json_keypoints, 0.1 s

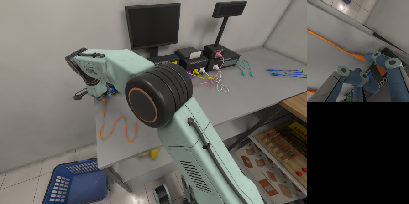R 600 275 35, 22 -2 -98, 98 -4 22, 35, tips 0 28 102, 21 12 147, -21 12 147. Base. Head -21 47. Camera 90 182 490, 64 -24 -73, -35 -94 0
{"arm": {"points": [574.1, 277.5, 151.9, 573.4, 276.4, 28.7, 627.3, 274.4, 40.8], "thumb": [0.0, 28.3, 102.2], "index": [20.9, 12.2, 146.8], "middle": [-21.1, 12.3, 146.9]}, "base": [0.0, 0.0, 0.000], "head": [-0.360, 0.820]}

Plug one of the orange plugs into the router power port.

{"arm": {"points": [573.0, 280.0, 147.9, 572.3, 279.0, 24.8, 626.0, 277.0, 36.8], "thumb": [0.0, 28.2, 102.2], "index": [20.6, 11.9, 146.9], "middle": [-21.1, 11.9, 147.0]}, "base": [0.0, -0.2, 0.000]}
